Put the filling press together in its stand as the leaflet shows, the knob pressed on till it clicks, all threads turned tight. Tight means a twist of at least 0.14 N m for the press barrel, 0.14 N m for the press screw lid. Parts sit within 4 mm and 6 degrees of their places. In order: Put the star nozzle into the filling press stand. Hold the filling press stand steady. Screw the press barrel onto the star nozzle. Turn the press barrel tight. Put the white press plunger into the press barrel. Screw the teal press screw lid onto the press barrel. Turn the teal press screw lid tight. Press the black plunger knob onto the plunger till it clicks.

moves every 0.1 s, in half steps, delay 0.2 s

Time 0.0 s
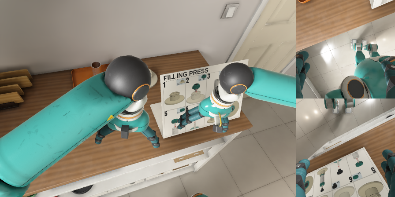C554 R557632322500600499401500510126t500425646i512574647m488574647e629585308 L496612298499600500599501490126t500575645i512426647m488426647e444579252

hold
R499492497e498512511 L499492497e494498506
R501474496503500499500e493522522 L499476494503500499500e489488509
R498456496e487518520 L499458494e491468503
R498446496503500499500e483506511 L499448494503500499500e497452493
R499448497e482498502 L499450497e504444486
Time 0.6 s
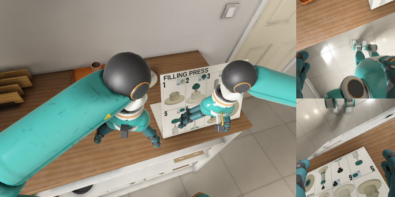C554 R557627322500600501401500510126t500425646i512574647m488574647e628588310 L496608298499600501599501490126t500575645i512426647m488426647e442578253

R502460501e485500497 L500460500e509442482
R501480506497500501500e487508494 L500476507497500501500e512442482
R500502507494500501500e490524501 L501496513496500499500e508464496
R501510506e494524506 Le504490505
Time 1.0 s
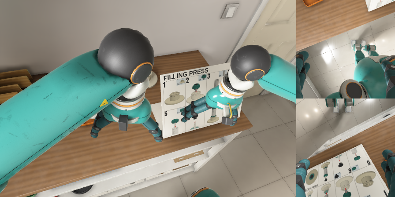C554 R557617321500600502401500510126t500425646i512574647m488574647e624588311 L496598297499600502599501490126t500575645i512426647m488426647e443567251

R501510506
hold
L501496496502500501500
B500500499
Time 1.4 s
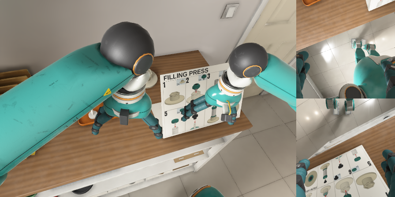C554 R557618323500600499401500510126t500425646i512574647m488574647e623592312 L496599299499600499599500490126t500575645i512426647m488426647e444562250

B505499491
B514496475
L501500506 B524493457
R505502508 B532491444
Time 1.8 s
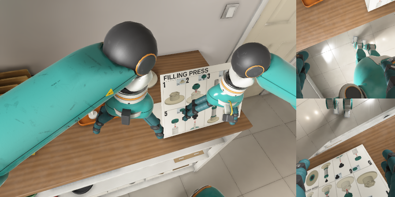C554 R559618323500600500401500512126t500425646i512574647m488574647e624591311 L498598300499600500599501488126t500575645i512426647m488426647e445562252

B536490437
B537490435
B534490440
B528492449
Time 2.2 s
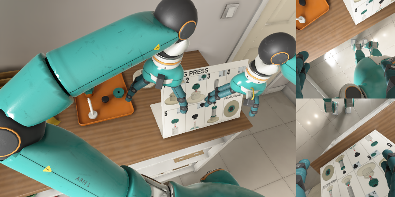C554 R581618335499600499404500529126t500425646i512574647m488574647e641591312 L517599324499600500596501471126t500575645i512426647m488426647e455562281

B520494463
B511497480
hold
hold
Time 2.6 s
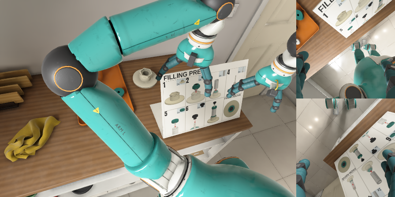C554 R600618342499600499409499542126t500425646i512574647m488574647e658591310 L536599339498600500591501458126t500575645i512426647m488426647e469562308

hold
hold
hold
hold
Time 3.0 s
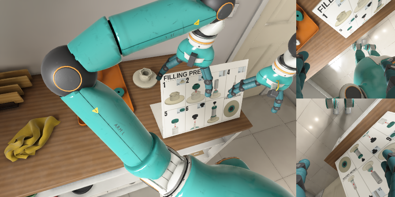C554 R599618341500600500409500542126t500425646i512574647m488574647e659591310 L535598338499600500591501458126t500575645i512426647m488426647e470562310

hold
L498502499t500499500i500501500m500501500
R500500500 L490508506500496500500t500491500i500509500m500509500
L480516513500492500500t500488500i500512500m500512500
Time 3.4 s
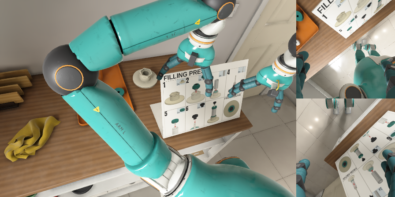C554 R600618341499600500409500542126t500425646i512574647m488574647e659591310 L535599339499600500591501458126t500575645i512426647m488426647e470562310

L463526521500486500500t500489500i500511500m500511500
L449538528500480500500t500491500i500511500m500511500
L435548535500474500500t500493500i500511500m500511500
L430552538500472500500t500494500i500511500m500511500
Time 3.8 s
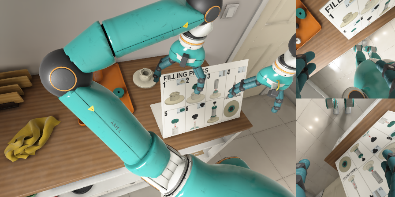C554 R600618342499600500409500542126t500425646i512574647m488574647e659591310 L529603342499600500594501465108t500563646i512438647m488438647e466566312

L449540530498480501500t500494500i500511500m500511500
L473522518499490502500t500494500i500504500m500504500
L492510508501496504500t500493500i500504500m500504500e497500495
L494510507501498504500i500500499m500500499e500442438
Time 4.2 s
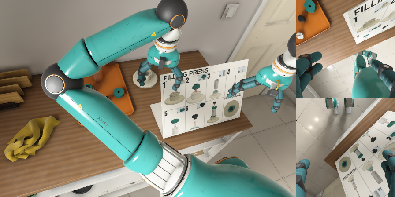C554 R600618342499600500409500542126t500425646i512574647m488574647e659591310 L517612349500600499598500481088t500555646i512451647m488451647e456587323

L481510508502494501500i500507500m500507500e498424402
L475512508501492498500t500500499i500502500m500502500e499452425
L477512509501492498500t500500499i500502500m500502500e498480458
L482514512500494500500t500487499i500508499m500508499e498492477
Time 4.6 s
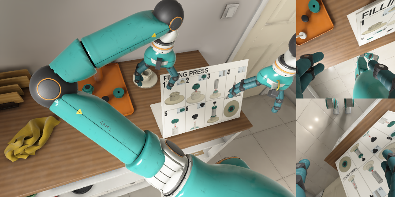C554 R600618341499600500409500542126t500425646i512574647m488574647e659591310 L514614351499600500599501485078t500550646i512454647m488454647e456580314

L484512512500494500500t500497500i500499500m500499500e498496485
L475518516500490500500
L449536528500482500500
L428552539502474501500
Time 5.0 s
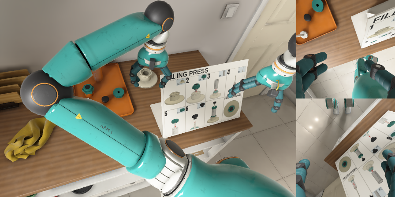C554 R600618342499600500409500542126t500425646i512574647m488574647e659591310 L510617353499600500600501490069t500544645i512458646m488458646e455577307

L419558543502470501500
L421558543499470502500
L420560545499472502500
L420560545502472501500
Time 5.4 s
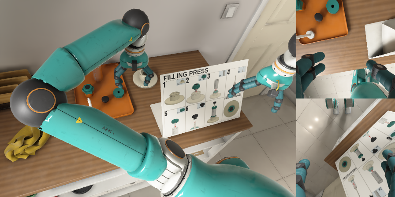C554 R600618341499600500409500542126t500425646i512574647m488574647e659591310 L495628362500600499600500510075t500547645i512455647m488455647e455575300

L420558545502470501500
L421558543501470502500
L422558544501472502500
L422560544501472502500
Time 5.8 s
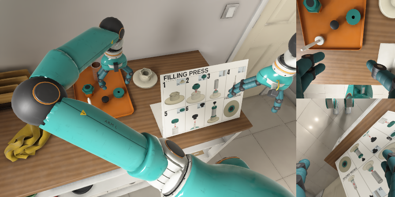C554 R600618341499600500409500542126t500425646i512574647m488574647e659591310 L478641372500600499595500531075t500547645i512455647m488455647e455576301

L422560544502472501500
L422558546502470501500
L422558544501470502500
L427556541499472502500
